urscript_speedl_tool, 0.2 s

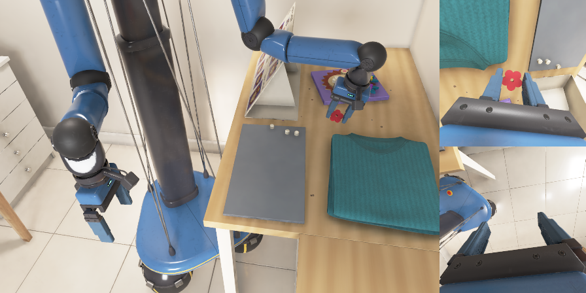R -277 617 471, 8 99 -6, -17 -5 -98, 94. L 308 676 862, -19 96 19, -91 -25 32, 39. Base. Camera 794, -5 67 74, 100 8 0

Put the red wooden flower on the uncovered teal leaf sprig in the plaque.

speedl(in_tool([0.000, 0.000, 0.000, 0.00, 0.00, 0.00]), a=5) # right
rq_move(0) # right
speedl(in_tool([-0.213, -0.110, 0.005, -0.46, -0.47, -0.63]), a=5) # left
rq_move(176) # left
set_base([0.000, 0.000, 0.00])
